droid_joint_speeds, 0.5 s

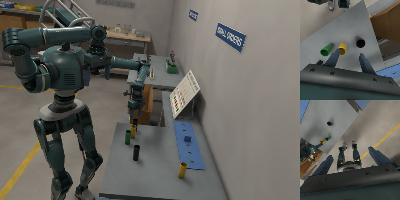R joints 142 27 -110 90 -45 97 -122, 401 -113 1301, 0 0 -100, 0 -100 0, 110. L joints 77 57 -88 120 -100 86 56, 386 224 964, 0 0 -100, 11 99 0, 59. Torso joints 462. Base. Camera 1093 -754 1685, -48 76 -44, 81 58 12

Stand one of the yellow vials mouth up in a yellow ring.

[0.00, 0.00, 0.00, 0.00, 0.00, 0.00, 0.00, 0.00, -0.09, -0.24, -0.07, -0.18, -0.14, -0.09, -0.44, 0.45, 0.000, 0.000, 0.000, 0.000]
